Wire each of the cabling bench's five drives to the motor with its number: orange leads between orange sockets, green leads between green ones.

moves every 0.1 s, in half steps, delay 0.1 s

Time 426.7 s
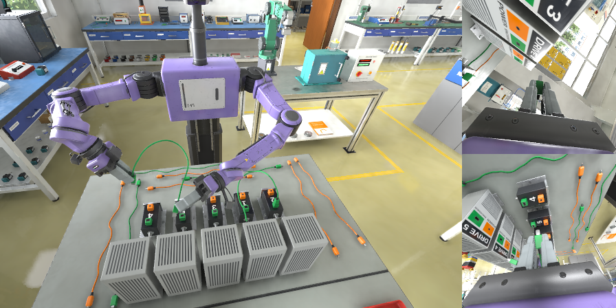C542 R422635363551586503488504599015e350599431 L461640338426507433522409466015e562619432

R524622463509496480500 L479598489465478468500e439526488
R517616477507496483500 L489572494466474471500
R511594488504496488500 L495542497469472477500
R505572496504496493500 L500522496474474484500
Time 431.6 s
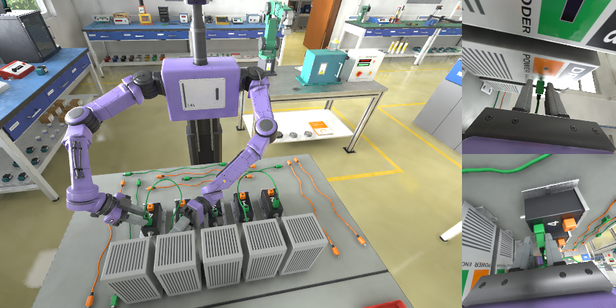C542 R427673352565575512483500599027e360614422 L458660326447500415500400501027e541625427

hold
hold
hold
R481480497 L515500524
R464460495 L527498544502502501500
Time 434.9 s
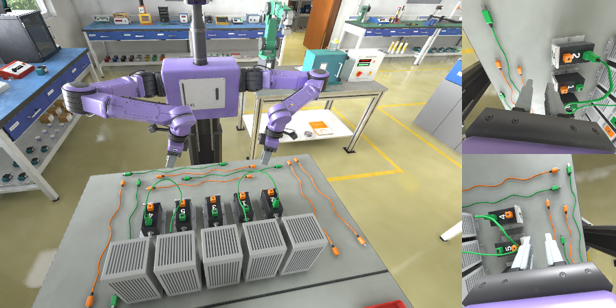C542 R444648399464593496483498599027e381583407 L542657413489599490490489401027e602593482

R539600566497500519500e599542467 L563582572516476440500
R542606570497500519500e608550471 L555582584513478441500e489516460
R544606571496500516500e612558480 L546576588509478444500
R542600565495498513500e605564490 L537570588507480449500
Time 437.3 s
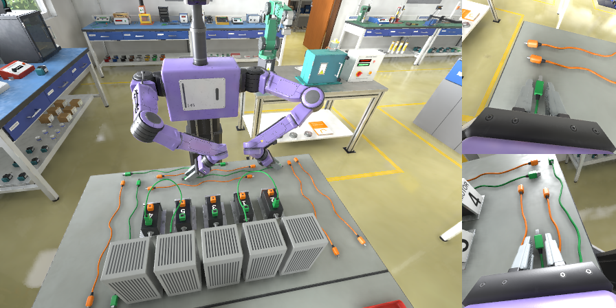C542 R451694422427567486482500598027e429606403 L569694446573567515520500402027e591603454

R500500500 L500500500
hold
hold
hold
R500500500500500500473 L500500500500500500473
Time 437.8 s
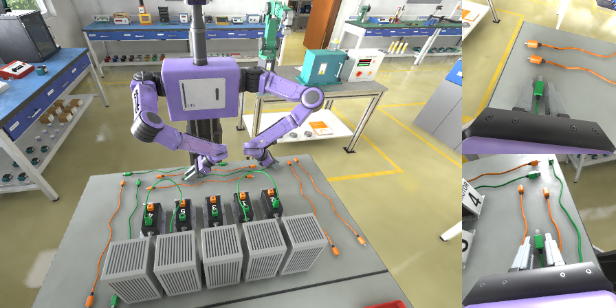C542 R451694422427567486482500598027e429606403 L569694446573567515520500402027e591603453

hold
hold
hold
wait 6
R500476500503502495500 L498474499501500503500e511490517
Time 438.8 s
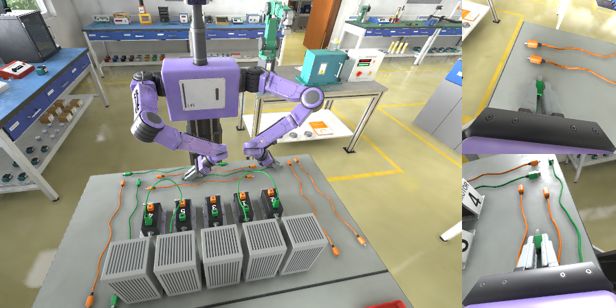C542 R451694422427567486482500598015e430606403 L569694445573567515520500402015e591603453

R504448497507506488500 L499448493501500507500
R516418488511512474500e429442480 L502418474500504513500
R531400476515516463500 L507402452498506521500
R546390461517520455500e399444489 L519392426494510524500
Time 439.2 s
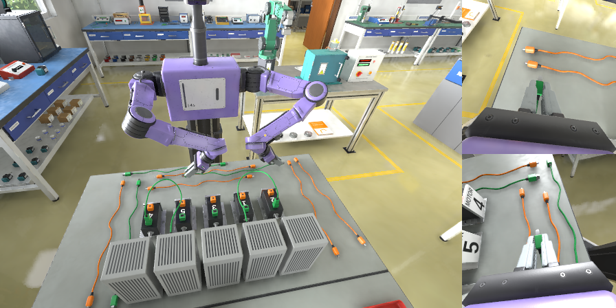C542 R452685421434574492486497599015e424601402 L570685443569571514519501402015e594598459

R557388449515520454500e409454497 L531388408491512525500
R565390442515518456500e427464502 L543388398487514520500
R567394438514516457500e444474504 L550388393484516517500
R570394437515514456500e454480505 L553388392480518516500
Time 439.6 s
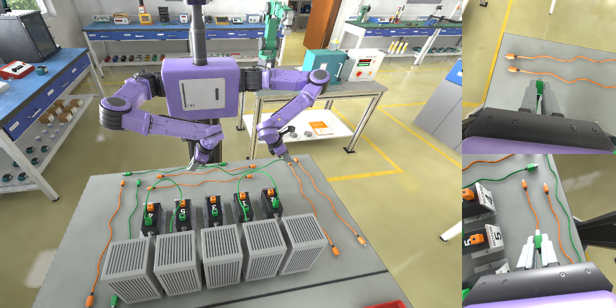C542 R462665412457590507496491599015e408592400 L575665427558581505512498401015e601592476

R571396436514512453500e466486505 L549388390475520516500
R576394434513512450500e473492504 L538390386470524518500
R579394433511510449500e483498502 L521392380464528521500
R578402435508508450500e493502501 L500402377458530523500
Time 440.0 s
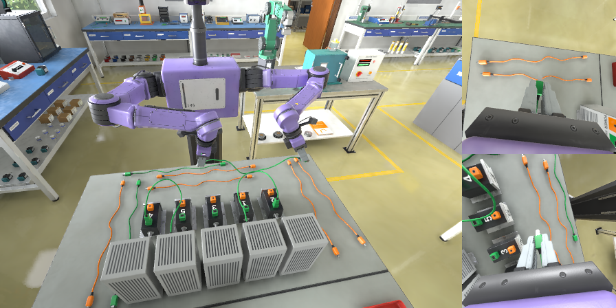C542 R475647400485597517499483599015e401589401 L583646407549586486500484401015e602591484

R573412439506508451500e498508499 L479416378453532525500
R569428444503506456500e505512498 L458432383451534524500
R564444448501506460500e511516497 L446444388448536525500
R562460451500504466500e518522496 L439458393448534525500
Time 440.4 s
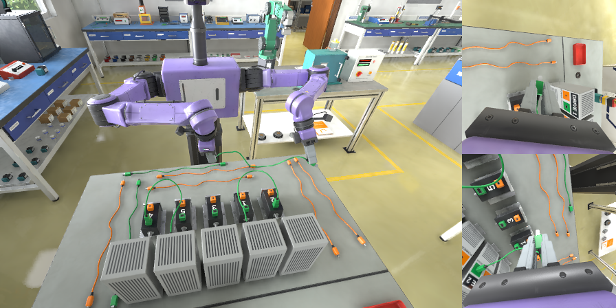C542 R488631390513597521498480598015e401589401 L579631386530584455487457411015e602590485

R563472454499504468500 L435470397450534526500
R562488456498502470500 L432484403449534527500
R562502456495502470500 L432498407451534528500
R562520456494500472500 L432520414453536529500
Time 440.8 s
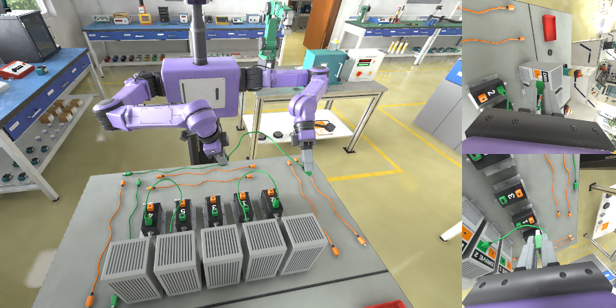C542 R499627381532593520496480598015e404593400 L568626368506569428479430431015e602590483

R564538457494498472500 L434540424455536530500
R565562460492496473500e530570503 L440572439458540532500
R562584460492494473500 L444600452462542534500
R556606467489494474500 L452622470465542531500
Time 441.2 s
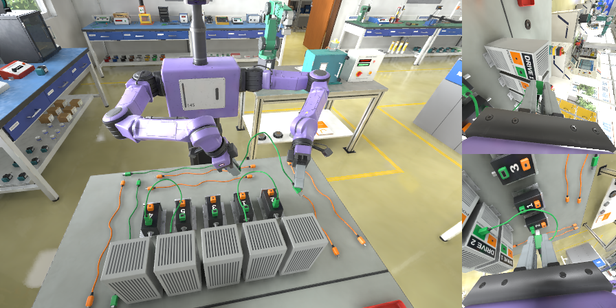C542 R510633374547587517491485598015e410601400 L557633355478546414481412457015e602593479

R546620473489492474500e512588516 L457630484468542531500
R532622483486494475500e501592519 L464616495465536527500
R521614491487494477500 L472592497464528526500
R511594497488496480500 L484558496464514521500
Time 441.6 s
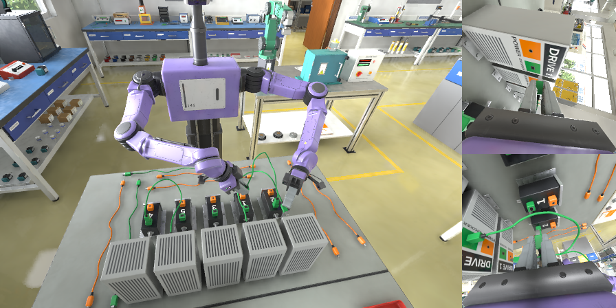C542 R518653369559579514485493599015e413616402 L550654351451522415490402481015e599605471

R506574501490498485500 L495532493467506519500
R501558503 L501512485477500513500
R501548503497500496500 L503504477
R499534502 L504500480
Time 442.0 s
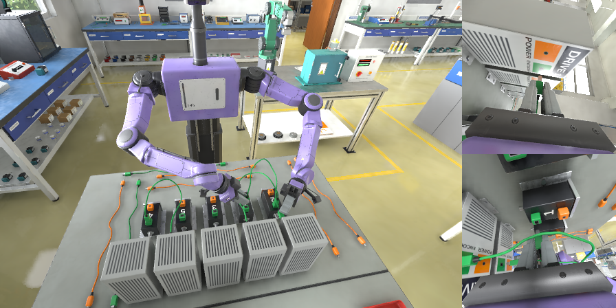C542 R519666369565575511484500599015e411625405 L550660349446501416499400499015e596615466

hold
hold
hold
hold
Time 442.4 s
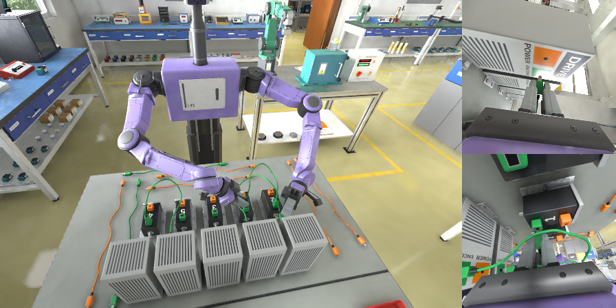C542 R519670369566575511484500599015e411627406 L550660347447501415500400499015e594616464

hold
hold
L498500499498500499500
hold
R500502500 L500500496499498502500
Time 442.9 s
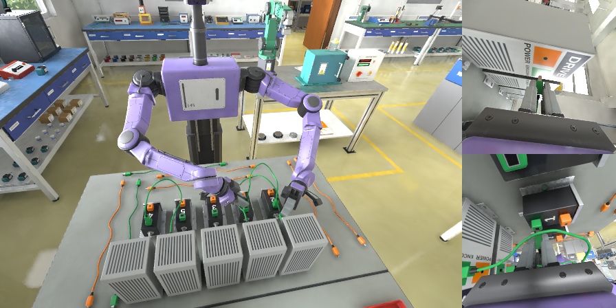C542 R519670369566575511484500599015e411627406 L550660347447501415500400500015e594616464

R500506500e504510505 L501500489
R501510498 L501502485500498500500
R501514498 L502502483
R502518496 L503502481500496500500
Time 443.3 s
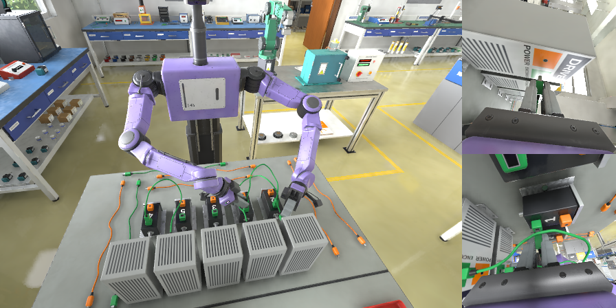C542 R519670369566575511484500599015e411628407 L550660345447500415500400500015e593617463

R501520498499500502500 L501502480500496500500
R502516496
R500510496
hold
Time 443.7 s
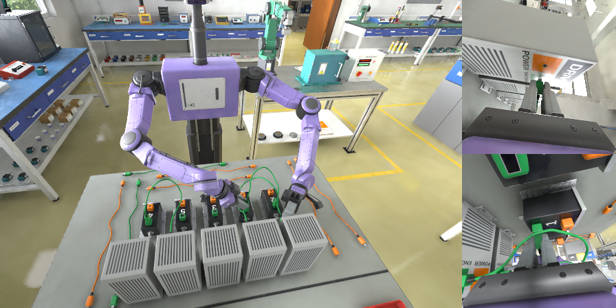C542 R519673369565575511483500599015e412629407 L550660343449500414500400501015e592618461

hold
R501518494498500504500 L502504483
R502528492 L504506475500496500500
R502528492 L505506473
R502524492 L502508479
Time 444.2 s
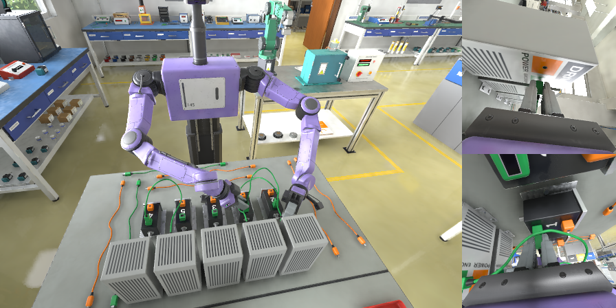C542 R519674369565575511483500599015e413629407 L550660342449499414500400501015e591618459

R503524490500500504500
R503524490502500505500
hold
hold
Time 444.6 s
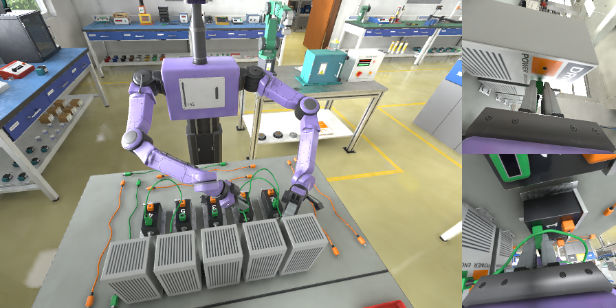C542 R519674369565575511483501599015e413629407 L550660342449499414500400501015e591618459

R501510494501500503500 L502504492503498499500
R502500496 L500502500503500499500
R500496496 L498502504
hold
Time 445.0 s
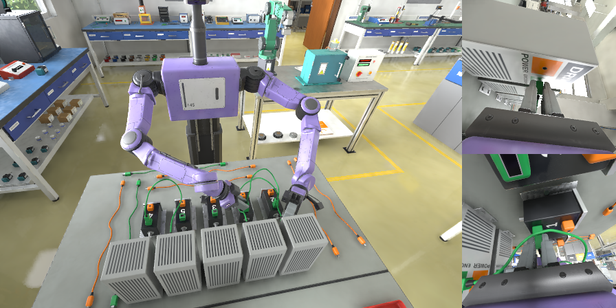C542 R519674369565575512483500598015e413629407 L550660342449499414500400501015e592618460

R500496496498502499500
hold
L501502503
hold
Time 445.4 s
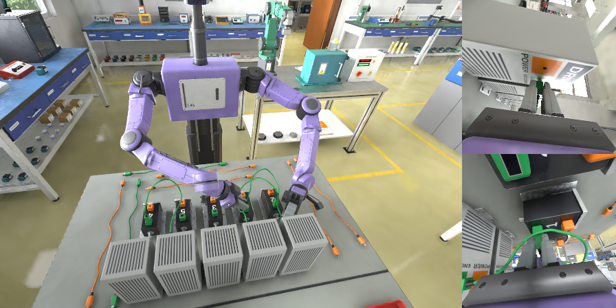C542 R519674369565575512483499599015e413628407 L550660342449500414500400501015e592617460

R502496496498502499512 L501502503500502500512
hold
R501498498
L499500502
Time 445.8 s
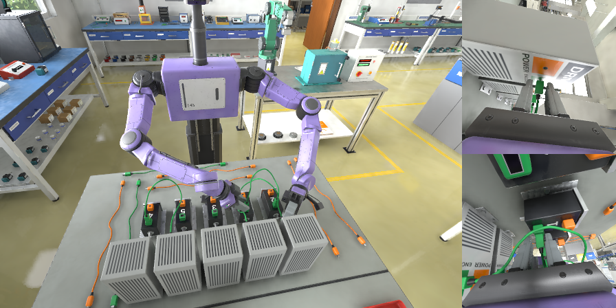C542 R519673368565575511484500599027e413628407 L551660342449500414500400501027e592617460

R498500499 L497500501
hold
hold
hold
R483480498e482500500 L513500523
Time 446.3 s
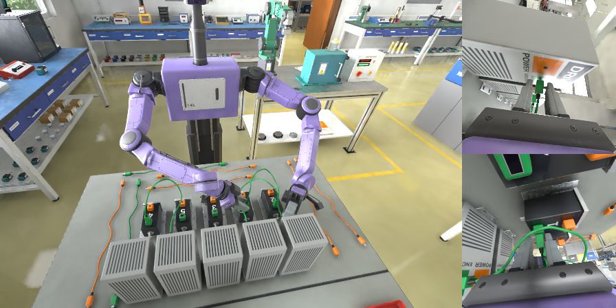C542 R519673368565575511484500599027e412628407 L550660342449500414500400501027e592617460

R464456495e464490495 L527500544503498499500
R452424493502500505500e460468486 L533492549512490490500
R451398494501498512500e467448480 L526478536521482482500
R457372500500500516500e474428477 L517452523529480479500
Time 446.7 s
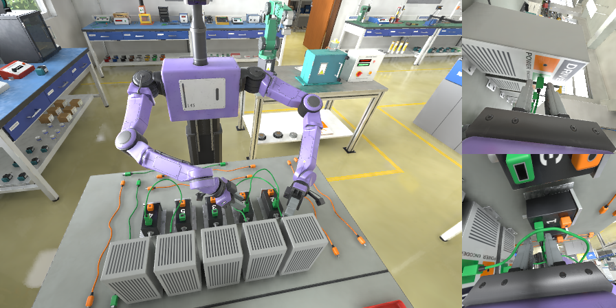C542 R514667367564576511484500599027e408626406 L554660347450503413498400498027e595615466

R459358505499500515500e476420478 L510428519530484482500
R458352516497502514500e472412481 L500404525531488485500
R450352526496502516500e466408487 L487388534533490486500
R436362539494502520500e455408494 L467380548535490485500
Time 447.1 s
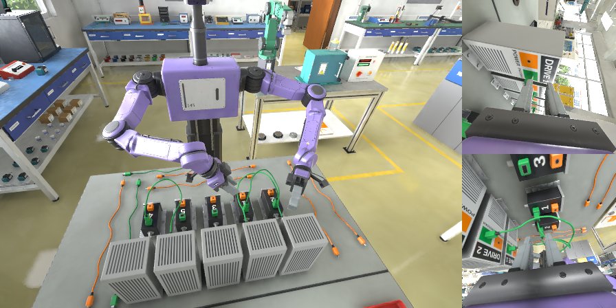C542 R507644368558581510484499599027e402613402 L557649351461523411488403480027e600608476

R421378546492502523500e450412501 L452382561538486484500
R399416548493504530500e438422510 L439398572540478480500e507474513
R380454547495506536500e429436519 L433420580541468479500e498468478
R362502542496506541500e421456526 L430448585539458478500
